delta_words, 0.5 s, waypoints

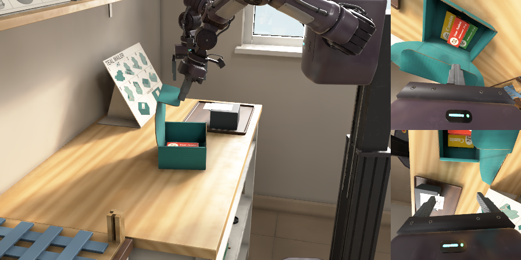R -13 444 1703, 0 100 0, -99 0 -11, 102. L -35 451 1471, -35 94 0, 29 10 -95, 0. Base. Camera 1534, 1 36 93, 100 -2 0

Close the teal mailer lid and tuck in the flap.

R left 29 up 28 near 15 ccw 22 L left 19 up 82 near 30 cw 2 tipright 11 open 40 B500500500
